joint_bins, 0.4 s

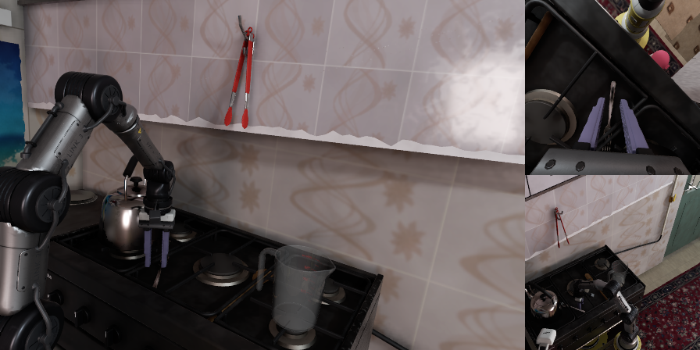R joints -18 8 26 96 -1 49 -18, 373 118 68, 0 -1 -100, -60 80 -1, 28. Camera -205 -470 507, 86 46 -22, 49 -86 11

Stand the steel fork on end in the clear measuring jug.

129 131 133 130 130 119 128 90
